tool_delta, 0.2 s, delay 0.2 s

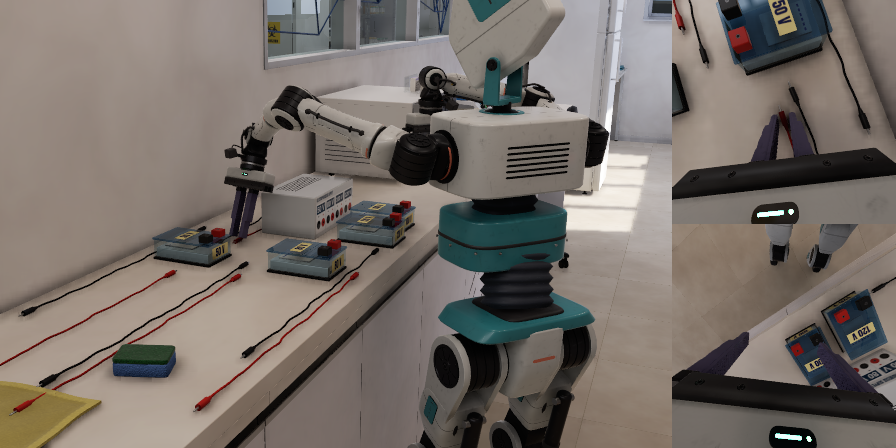R 258 460 2188, 0 100 0, -90 0 -44, 128. L -248 593 2041, -19 94 -29, -83 0 55, 20. Base. Camera 1538, 0 27 96, 100 -1 0

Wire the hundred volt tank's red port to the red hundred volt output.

R500500500 L495500513500500500500 B500500500
